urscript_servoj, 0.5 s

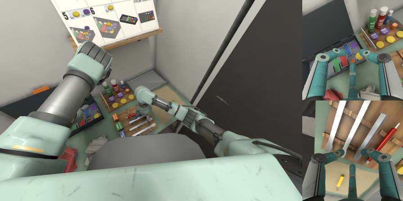R joints 41 6 -61 89 86 -130 89, 436 7 867, 0 0 -100, 93 36 0, 48, tips 0 -32 147, 28 16 147, -28 16 146. L joints 94 -14 140 140 26 -109 7, 431 370 1014, 73 20 -65, 42 -89 20, 39, tips 0 28 147, 24 -14 146, -24 -14 146. Torso joints 508. Base. Head -5 55. Camera 99 -5 1532, 57 -5 -82, -9 -100 0
servoj([0.7117, 0.1080, -1.0646, 1.5502, 1.4959, -2.2701, 1.5552]) # right
rq_move(169) # right
set_thumb([0.000, -0.032, 0.147]) # right
set_index([0.028, 0.016, 0.147]) # right
set_middle([-0.028, 0.016, 0.146]) # right
servoj([1.6322, -0.2407, 2.4398, 2.4460, 0.4469, -1.9033, 0.1181]) # left
rq_move(184) # left
set_thumb([0.000, 0.028, 0.147]) # left
set_index([0.024, -0.014, 0.146]) # left
set_middle([-0.024, -0.014, 0.146]) # left
set_torso([0.508])
set_base([0.000, 0.000, 0.0000])
set_head([-0.0870, 0.9586])

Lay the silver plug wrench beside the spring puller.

servoj([0.7258, -0.0280, -1.0702, 1.3930, 1.4018, -2.2070, 1.4379]) # right
set_index([0.028, 0.016, 0.146]) # right
servoj([1.6311, -0.2403, 2.4407, 2.4453, 0.4483, -1.9039, 0.1180]) # left
set_base([0.000, 0.000, 0.0002])
